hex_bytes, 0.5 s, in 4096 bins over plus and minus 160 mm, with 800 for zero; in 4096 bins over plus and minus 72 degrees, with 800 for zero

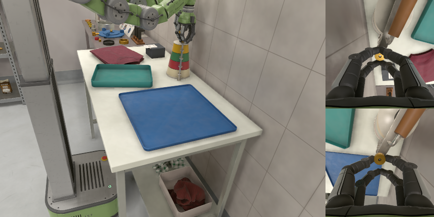R 144 353 1270, 0 100 0, 87 0 50, 18, tips 18 -17 146, 18 18 146, -18 5 145, -18 -4 145. L 137 346 1469, 0 100 0, -95 0 -31, 0, tips 19 3 145, 18 -4 145, -18 -5 147, -18 5 147. Base. Camera 602, 3 53 84, 100 -6 0

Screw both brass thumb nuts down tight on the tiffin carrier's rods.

8007F68008017FC85CF7F800800800800800800800800800800800800800800800800800800FFF800800800800800800800800800800800800800800800
